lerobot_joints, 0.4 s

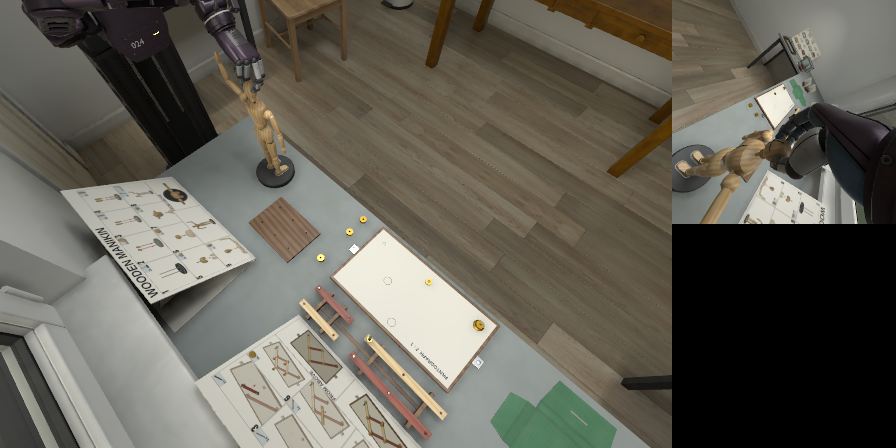R joints 125 7 -113 86 83 -71 66, 560 39 1065, 9 -23 -97, 99 15 5, 21, tips 10 22 104, 19 55 105, 3 57 105, -9 36 47, -18 35 43. Torso joints 597. Base. Camera 1158 -295 1606, -32 32 -89, 73 68 -2
{"j1.pos": 124.6, "j2.pos": 7.1, "j3.pos": -113.4, "j4.pos": 85.6, "j5.pos": 83.2, "j6.pos": -70.9, "j7.pos": 66.3, "grip.pos": 26, "thumb_x.pos": 10.2, "thumb_y.pos": 22.3, "thumb_z.pos": 103.8, "index_x.pos": 19.3, "index_y.pos": 55.3, "index_z.pos": 104.8, "middle_x.pos": 2.6, "middle_y.pos": 56.8, "middle_z.pos": 105.0, "ring_x.pos": -8.7, "ring_y.pos": 36.2, "ring_z.pos": 47.2, "little_x.pos": -18.4, "little_y.pos": 35.4, "little_z.pos": 43.0, "t1.pos": 596.5, "forward.pos": 0.0, "left.pos": 0.0, "turn_left.pos": 0.0}

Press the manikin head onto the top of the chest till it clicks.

{"j1.pos": 123.9, "j2.pos": 7.1, "j3.pos": -113.6, "j4.pos": 85.4, "j5.pos": 83.6, "j6.pos": -70.8, "j7.pos": 65.8, "grip.pos": 8, "thumb_x.pos": 16.4, "thumb_y.pos": 54.6, "thumb_z.pos": 89.3, "index_x.pos": 17.1, "index_y.pos": 37.4, "index_z.pos": 98.1, "middle_x.pos": 4.1, "middle_y.pos": 38.5, "middle_z.pos": 97.3, "ring_x.pos": -8.8, "ring_y.pos": 36.4, "ring_z.pos": 47.1, "little_x.pos": -17.9, "little_y.pos": 35.0, "little_z.pos": 42.9, "t1.pos": 595.4, "forward.pos": -0.1, "left.pos": 0.0, "turn_left.pos": 0.0}
